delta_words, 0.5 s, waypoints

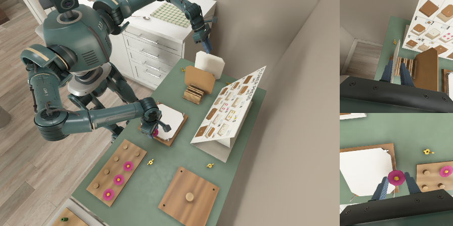R -85 745 353, -1 100 0, -40 0 -92, 45. L 208 630 794, 49 82 -29, -51 0 -86, 21. Base. Camera 1680, -1 85 52, 100 1 0

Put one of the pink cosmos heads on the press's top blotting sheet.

R right 85 down 3 away 87 cw 5 close 3 L right 0 B500500500
